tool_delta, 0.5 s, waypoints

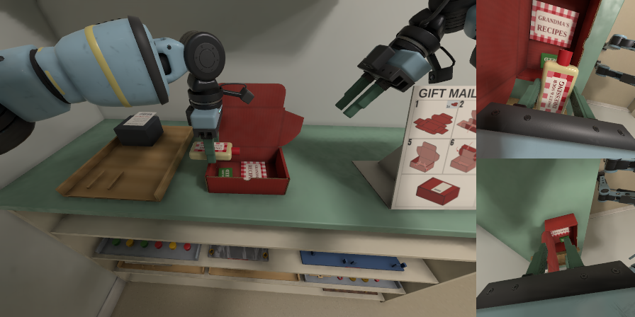R 251 156 365, -50 87 1, -4 -1 -100, 34. L -63 257 333, 1 100 -1, -4 -1 -100, 56. Base. Camera 380, 0 65 76, 100 0 0

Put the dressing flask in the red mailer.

R500500500 L610485515501500499494 B500500500
